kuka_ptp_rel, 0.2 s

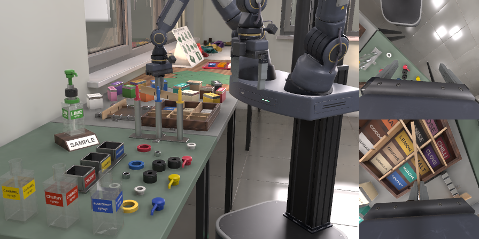R joints -2 35 -33 111 0 30 50, 400 -354 110, 0 0 -100, 96 27 0, 4. L joints -4 16 -2 109 -23 58 15, 409 237 259, 0 0 -100, 0 100 0, 110. Torso joints 529. Base. Camera 1134 1141 495, -46 -84 -29, -87 49 0

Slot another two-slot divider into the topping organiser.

R: PTP_REL {A1 -2.80, A2 -3.21, A3 1.26, A4 9.66, A5 -6.13, A6 -6.21, A7 -7.24}
R: GRIP(0.0)
